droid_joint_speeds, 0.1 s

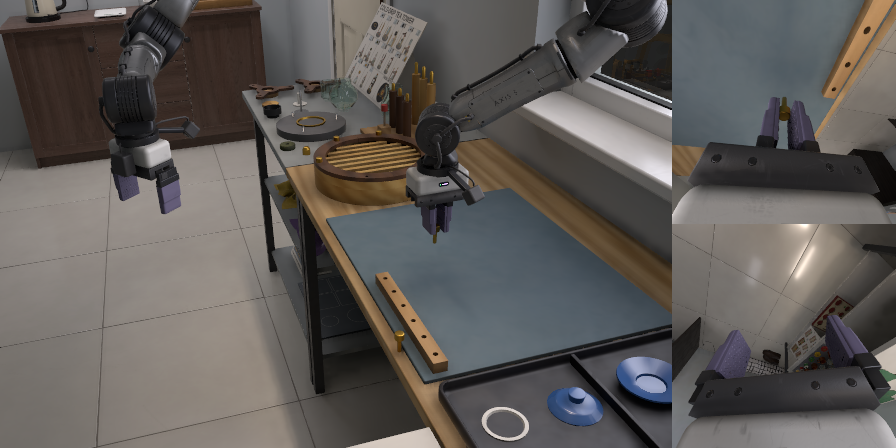R joints 45 14 -59 71 44 -89 45, 558 -85 198, 0 0 -100, 0 100 0, 94. L joints 37 63 -94 115 41 -58 -62, 275 320 124, 0 0 -100, 77 -64 0, 14. Torso joints 549. Base. Camera 1213 772 669, -72 -51 -46, -56 83 -4

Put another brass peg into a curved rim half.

[0.00, 0.00, 0.00, -0.01, 0.00, 0.00, 0.00, 0.00, -0.23, -0.27, -0.03, 0.38, -0.46, -0.44, 0.58, 1.00, 0.000, 0.000, 0.000, 0.00]
